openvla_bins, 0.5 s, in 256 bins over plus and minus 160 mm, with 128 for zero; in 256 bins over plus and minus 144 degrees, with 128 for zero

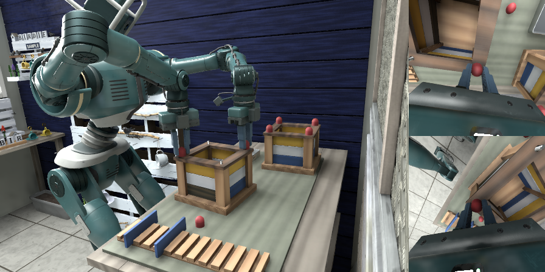R -69 43 903, 6 96 27, 92 -15 35, 24. L 129 23 931, 7 96 27, 63 -25 73, 24. Base. Camera 451, -6 -96 -27

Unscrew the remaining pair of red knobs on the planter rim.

127 128 128 125 77 114 34 129 128 128 124 77 114 34 128 128 128
